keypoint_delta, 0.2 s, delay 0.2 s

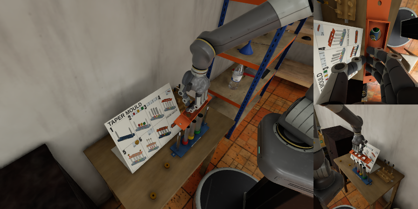R 148 530 554, -6 100 4, 78 7 -63, 0, tips 0 -10 175, 30 10 178, 0 10 178, -30 10 178. Base. Camera 822, -1 69 72, 100 1 0

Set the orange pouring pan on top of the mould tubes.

R514557513501500506498500503t500524487i500486494m500486494r500486494 B500500500
